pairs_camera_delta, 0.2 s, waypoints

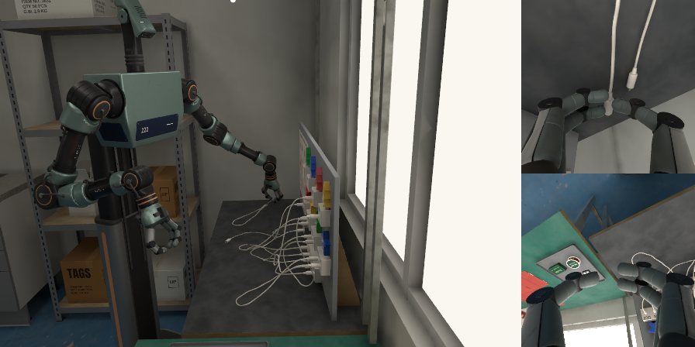R -275 230 1141, 37 92 9, 41 -25 87, 22, tips 0 -20 129, 12 19 131, -12 19 131. L 66 147 2054, 8 84 54, -80 -27 54, 5, tips 0 13 130, 12 -7 130, -12 -10 131. Base. Camera 740, -3 -96 -27

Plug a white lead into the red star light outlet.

R: position x=+0 y=+0 z=+0 grip=+1 thumb thumb_x=+0 thumb_y=+0 thumb_z=+0 index index_x=+0 index_y=+0 index_z=+0 middle middle_x=+0 middle_y=+0 middle_z=+0 | L: position x=-1 y=-10 z=-10 grip=-5 thumb thumb_x=+0 thumb_y=-9 thumb_z=-5 index index_x=+0 index_y=+6 index_z=-4 middle middle_x=+0 middle_y=+8 middle_z=-4 | base forward=+0 left=+0 turn_left=+0.0
